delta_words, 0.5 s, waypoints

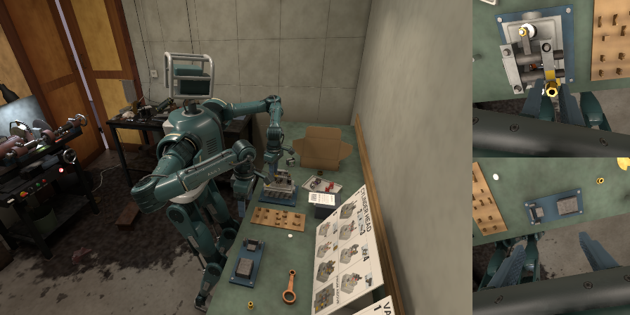R 0 599 700, -1 100 1, -29 1 -96, 80. L 142 730 1085, 0 100 0, -60 0 -80, 24. Base. Camera 882, -3 51 86, 100 6 0

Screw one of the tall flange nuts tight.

R right 0 tipaway 0 L right 0 ccw 68 B500500500
